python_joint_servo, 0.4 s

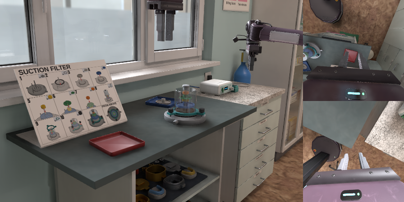R joints 6 14 2 94 54 -107 97, 446 -369 205, -1 0 -100, 46 -89 0, 32. L joints -14 112 1 101 -71 18 106, 401 493 395, 0 0 -100, 0 100 0, 30. Torso joints 931. Base. Camera -109 1234 438, 58 -77 -25, -80 -60 1
right.servo_j([0.102, 0.246, 0.032, 1.634, 0.943, -1.869, 1.688])
right.gripper.move(0.032)
left.servo_j([-0.251, 1.953, 0.011, 1.755, -1.248, 0.315, 1.857])
left.gripper.move(0.030)
torso.move(0.931)
base.move(0.000, 0.000, 0.000)

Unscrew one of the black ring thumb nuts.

right.servo_j([0.099, 0.247, 0.032, 1.638, 0.943, -1.870, 1.688])
right.gripper.move(0.033)
left.servo_j([-0.243, 1.950, 0.006, 1.758, -1.250, 0.313, 1.856])
base.move(0.030, 0.104, 0.100)
